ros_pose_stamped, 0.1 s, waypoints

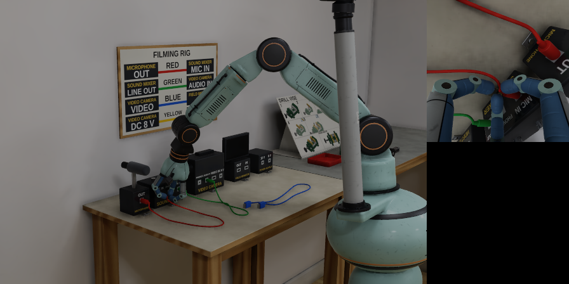R 492 352 42, 33 0 -94, 94 5 33, 12, tips 0 -14 133, 13 6 133, -12 6 132. Base. Camera -745 1526 603, 65 -73 -21, -75 -66 0
pose: {position: {x: 0.4916, y: 0.3515, z: 0.0418}, orientation: {x: 0.678, y: 0.716, z: 0.115, w: 0.121}}
gripper: {position: 0.0117}
thumb: {thumb_x: 0.0000, thumb_y: -0.0142, thumb_z: 0.1328}
index: {index_x: 0.0128, index_y: 0.0060, index_z: 0.1329}
middle: {middle_x: -0.0120, middle_y: 0.0056, middle_z: 0.1323}
base: {forward: 0.0000, left: 0.0000, turn_left: 0.000}

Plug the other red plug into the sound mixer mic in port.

pose: {position: {x: 0.4869, y: 0.3517, z: 0.0493}, orientation: {x: 0.680, y: 0.716, z: 0.109, w: 0.115}}
gripper: {position: 0.0188}
thumb: {thumb_x: 0.0000, thumb_y: -0.0173, thumb_z: 0.1326}
index: {index_x: 0.0151, index_y: 0.0083, index_z: 0.1328}
middle: {middle_x: -0.0150, middle_y: 0.0088, middle_z: 0.1328}
base: {forward: -0.0001, left: 0.0001, turn_left: 0.000}
